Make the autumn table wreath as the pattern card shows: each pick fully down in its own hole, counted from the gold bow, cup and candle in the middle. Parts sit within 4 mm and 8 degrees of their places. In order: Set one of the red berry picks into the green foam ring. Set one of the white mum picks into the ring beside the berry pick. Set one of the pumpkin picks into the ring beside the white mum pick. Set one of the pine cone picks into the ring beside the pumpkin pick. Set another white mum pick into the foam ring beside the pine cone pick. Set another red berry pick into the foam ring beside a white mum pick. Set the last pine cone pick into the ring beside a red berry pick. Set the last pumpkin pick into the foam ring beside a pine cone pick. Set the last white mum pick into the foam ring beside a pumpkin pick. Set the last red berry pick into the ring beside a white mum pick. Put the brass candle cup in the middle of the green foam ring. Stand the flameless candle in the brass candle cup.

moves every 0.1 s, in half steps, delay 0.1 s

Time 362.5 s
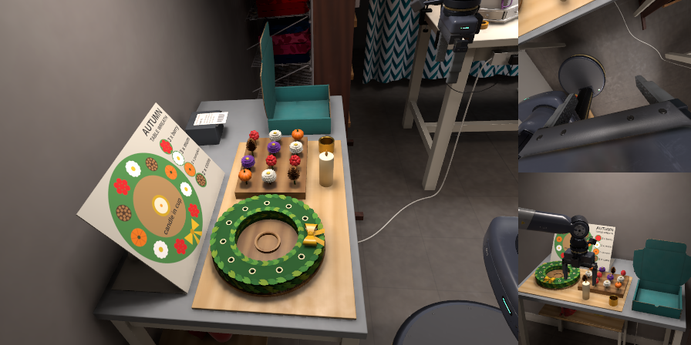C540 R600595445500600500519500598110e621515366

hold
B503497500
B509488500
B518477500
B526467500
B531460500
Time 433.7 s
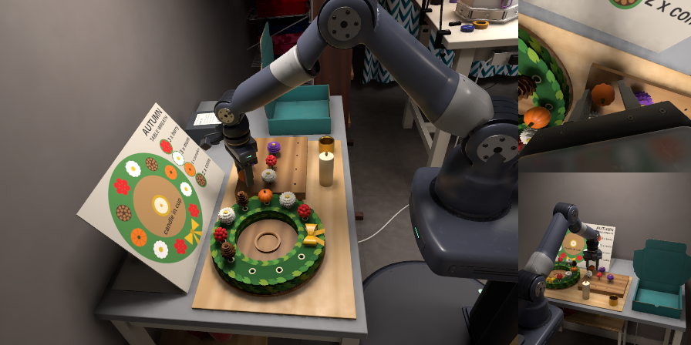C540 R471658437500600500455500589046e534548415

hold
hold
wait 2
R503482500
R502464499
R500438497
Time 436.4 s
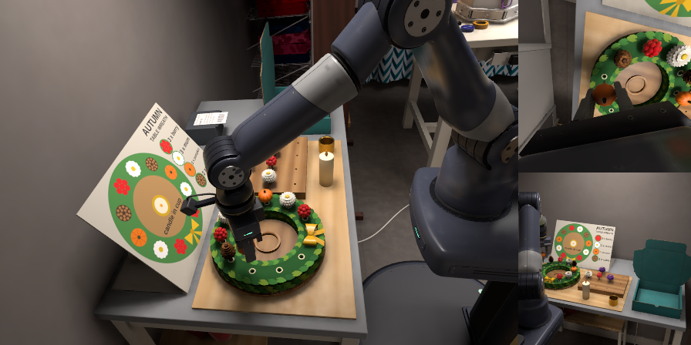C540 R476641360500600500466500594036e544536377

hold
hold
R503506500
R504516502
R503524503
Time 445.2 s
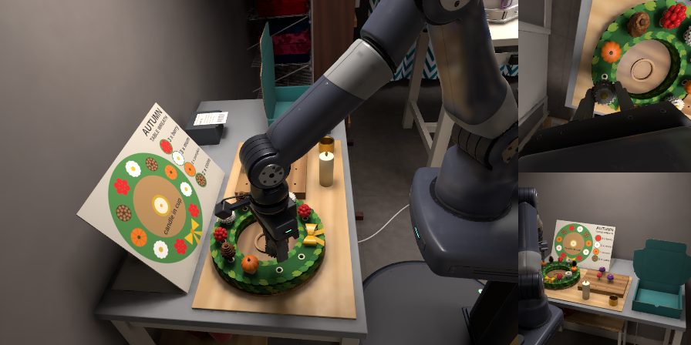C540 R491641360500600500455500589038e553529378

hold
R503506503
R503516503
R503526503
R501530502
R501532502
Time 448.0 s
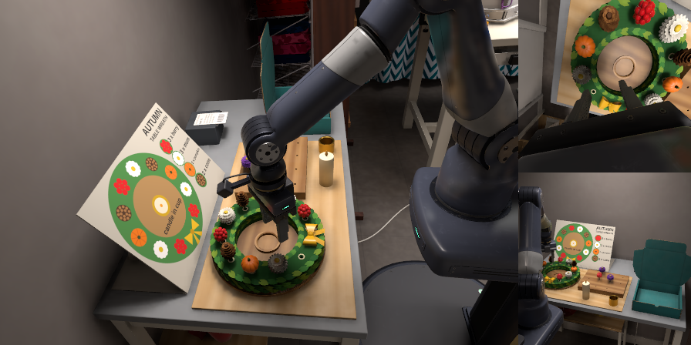C540 R491640379500600500452500588053e555527387

R500498608500496500500
R502498610503496500500
R500498608503496500500
R499498609500496500500
R500500608500496500500
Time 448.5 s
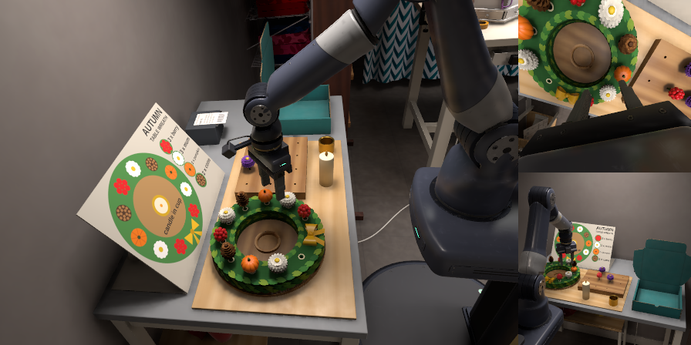C540 R491639408500600500448500586053e555527400

R502500607502496499500
R500500608503496500500
R500502608501496502500
R501506602500496500500
R500508585500496500500
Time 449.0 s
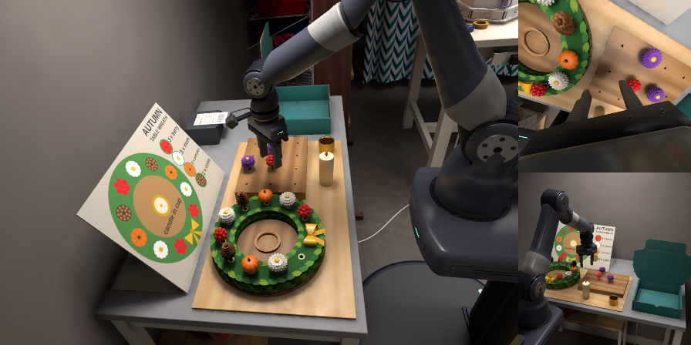C540 R491640438500600500445500584053e553531413

R502512568
R502514547503498500500
R502516524
R501514507
hold
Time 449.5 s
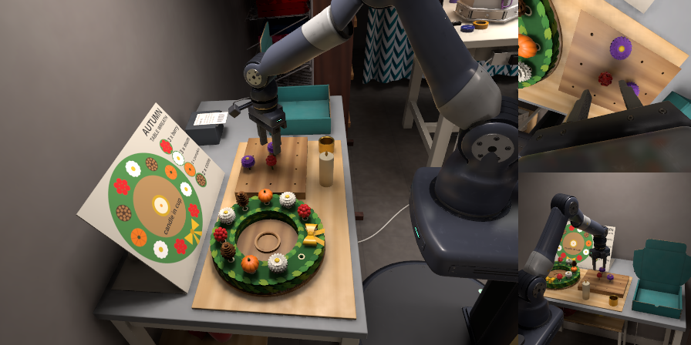C540 R491644451500600500443500582053e550535419

R501500502
hold
hold
R502512499
R502526499
R502540499
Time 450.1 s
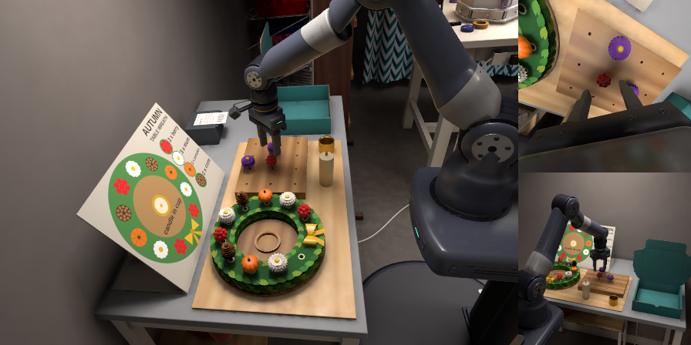C540 R491646451500600500443500582053e549536420

R501546502
R501542502
R503534500500500500492
R502522499
R502512499
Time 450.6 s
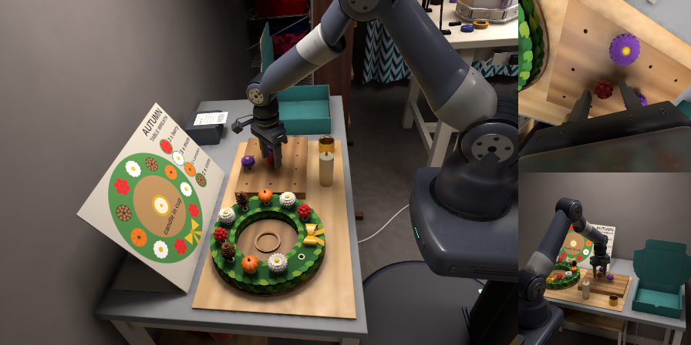C540 R491657452500600500443500582045e544541422

hold
hold
R503498500500500500477
hold
hold
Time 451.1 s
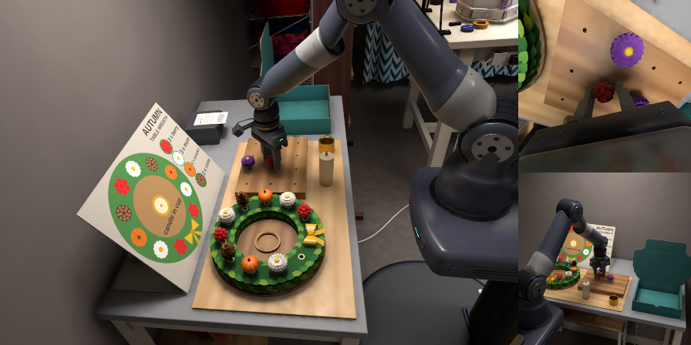C540 R491658451500600500443500582033e544541423

R500498500
hold
hold
R500486500
R500468500
R502442499
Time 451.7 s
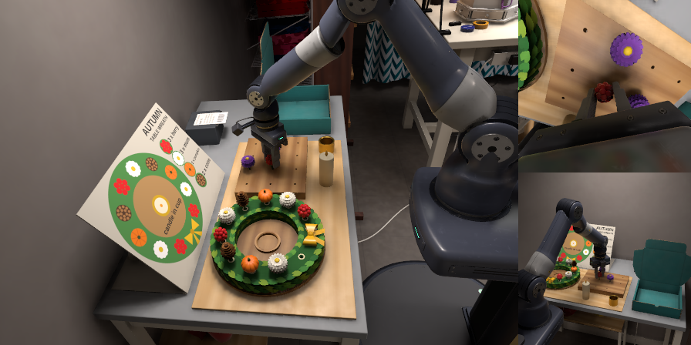C540 R491655452500600500443500582032e546540422

R502424493498498501500
R506420469
R511430444500496500500
R514450422
R515468408500496500500
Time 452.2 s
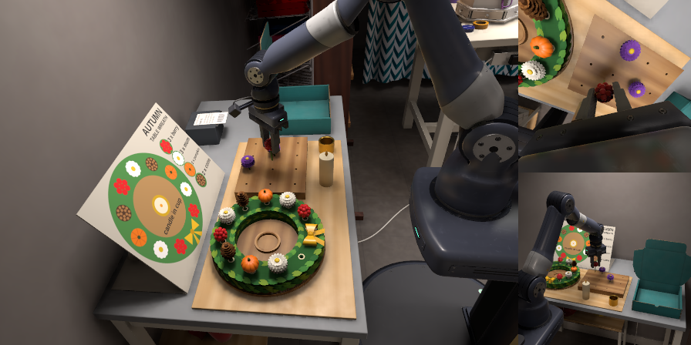C540 R492637441499600500441499581032e555529413

R518484402499496498500
R518492402499496498500
R517496401500496500500
R518498402500496500500
R518498402497496500500
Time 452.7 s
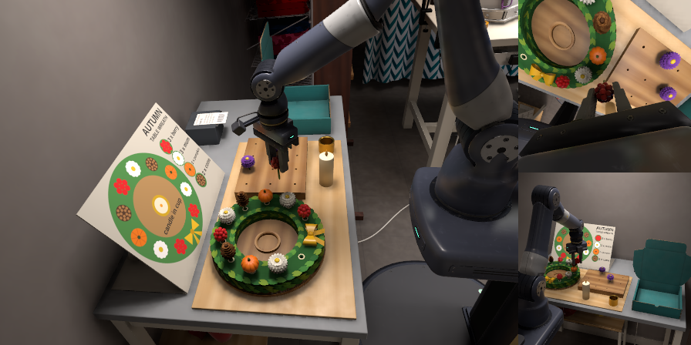C540 R497635413500600501438499579032e561523400

R517498404497496500500
R517500401
R516500402500496500500
R517500401
R517504404498496501500
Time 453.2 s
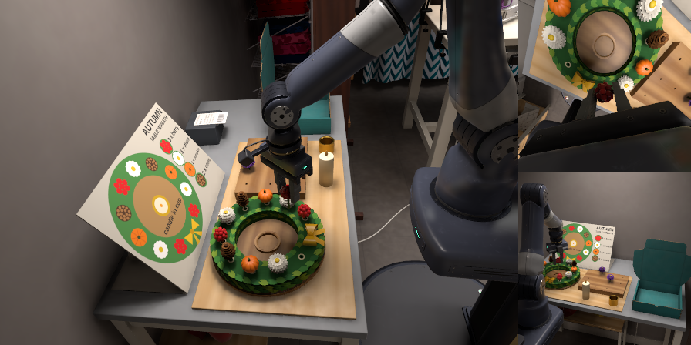C540 R501635386500600501436499577032e565521390

R516508412498496501500
R513512425497496500500
R510522443499496498500
R507530464
R505528483
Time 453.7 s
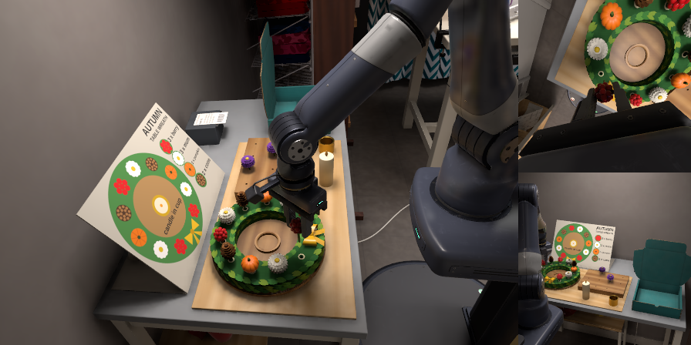C540 R504640368500600501433500574032e563523382

R503520497498500501500
R501510502
hold
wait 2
R500506503
R501516504
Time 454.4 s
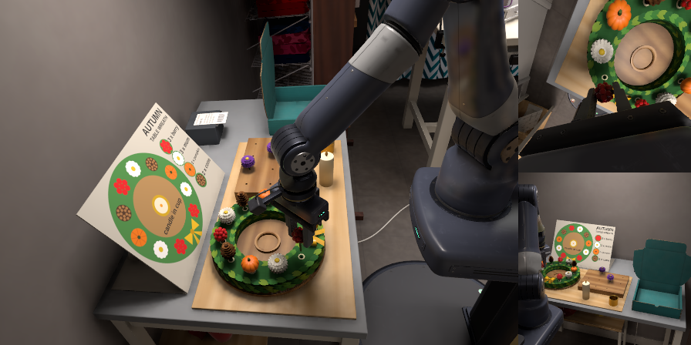C540 R504643367500600500433500574032e561524381

R503522503
R503526503
R501528502
R501530502
R501528502
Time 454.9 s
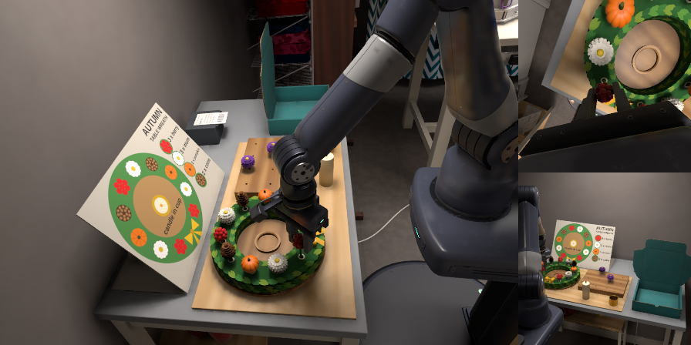C540 R504650368500600500433500574032e556527380

R501526502
R501518502
R501510502
hold
hold
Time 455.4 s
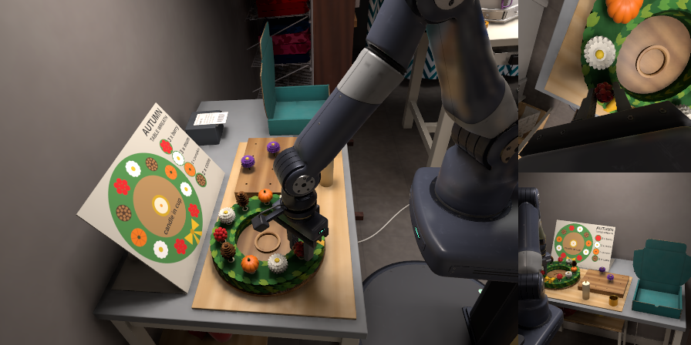C540 R504655368500600500433500574032e553529379

hold
R501498502500500500510
hold
hold
R501500502
R501492502
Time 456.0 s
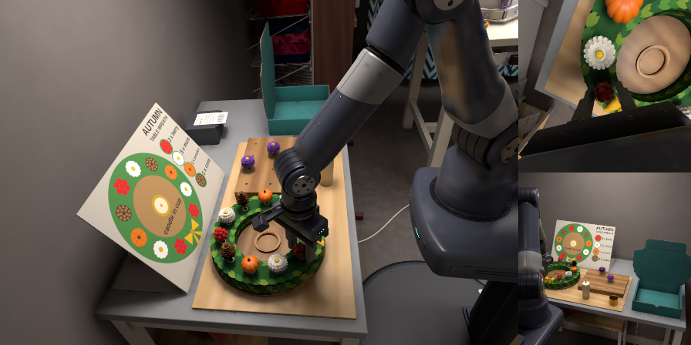C540 R504655368500600500433500574042e553529379

R501476502
R501452504
R503428510
R510426531500500500538
R519442564
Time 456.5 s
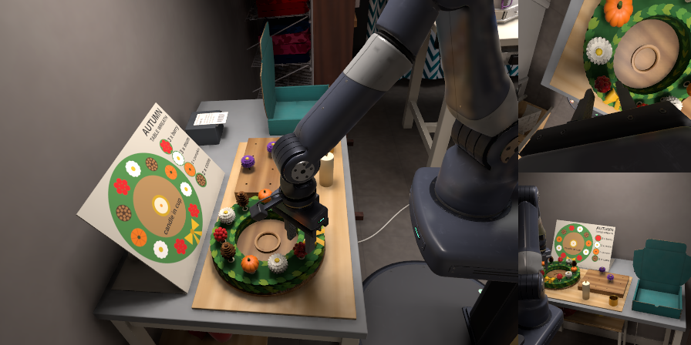C540 R504643369500600500433500574042e562523383

R528464591
R531480601
R529490602
R529496602
R531500604
